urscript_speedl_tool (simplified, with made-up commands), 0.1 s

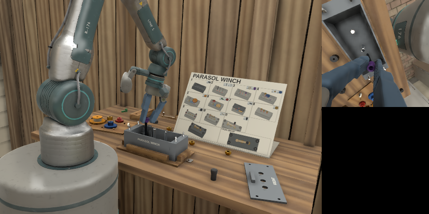R -50 342 1040, -24 97 -7, -93 -25 -28, 18. Base. Camera 465, 1 27 96, 100 -4 0

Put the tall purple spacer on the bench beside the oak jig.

speedl(in_tool([-0.036, 0.014, -0.069, 0.00, 0.00, 0.00]), a=5)
rq_move(214)
set_base([0.000, 0.000, 0.00])
